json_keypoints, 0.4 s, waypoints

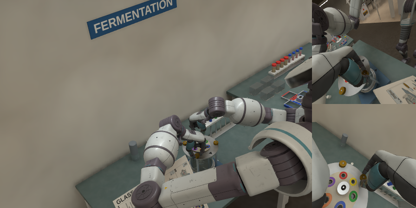R 674 -16 211, 2 1 -100, 100 7 2, 9, tips 19 37 153, 23 79 155, 9 54 81. L 560 101 211, 1 -2 -100, 30 95 -1, 9, tips 26 -37 153, 23 -78 154, 9 -55 79. Base. Camera -386 929 1378, 70 -46 -55, -61 -78 -12
{"right": {"points": [672.3, -16.6, 330.7, 660.0, -17.0, 210.4, 689.0, -15.0, 211.0], "thumb": [18.6, 37.2, 152.7], "index": [23.5, 79.5, 155.0], "middle": [8.5, 53.9, 80.9]}, "left": {"points": [558.5, 102.8, 331.0, 563.9, 114.5, 210.8, 555.2, 86.7, 211.2], "thumb": [25.8, -37.1, 153.1], "index": [23.4, -78.4, 154.5], "middle": [8.8, -54.8, 79.4]}, "base": [0.0, 0.0, 0.000]}

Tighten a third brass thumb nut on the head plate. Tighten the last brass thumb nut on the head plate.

{"right": {"points": [672.9, -16.7, 330.0, 661.9, -24.1, 209.7, 688.4, -9.0, 210.3], "thumb": [18.3, 35.4, 152.5], "index": [23.5, 79.6, 153.9], "middle": [8.5, 53.9, 82.3]}, "left": {"points": [558.5, 101.6, 335.6, 557.3, 116.0, 215.5, 561.8, 86.1, 215.6], "thumb": [24.6, -36.8, 152.9], "index": [23.2, -81.5, 154.8], "middle": [8.8, -54.1, 81.0]}, "base": [0.1, 0.0, 0.000]}
